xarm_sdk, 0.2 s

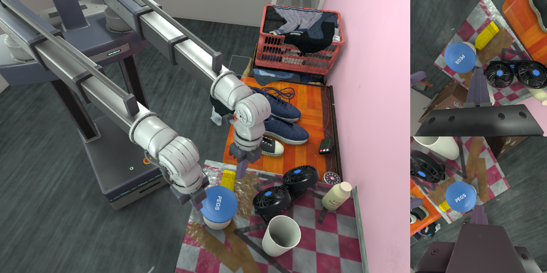R 807 55 277, 8 10 -99, 11 -99 -9, 0. L 790 209 277, 10 -8 -99, -10 99 -9, 0. Camera 1034 -57 912, -52 31 -80, 53 85 -1
right.set_servo_cartesian([806.6, 55.3, 276.9, -174.9, -5.0, 5.8])
right.set_gripper_position(0)
left.set_servo_cartesian([790.4, 208.8, 276.8, -175.0, 5.1, -173.8])
left.set_gripper_position(0)

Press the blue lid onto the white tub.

right.set_servo_cartesian([800.0, 49.6, 277.4, -175.3, -5.3, 5.9])
right.set_gripper_position(425)
left.set_servo_cartesian([785.0, 210.5, 277.3, -175.4, 5.3, -173.8])
left.set_gripper_position(425)
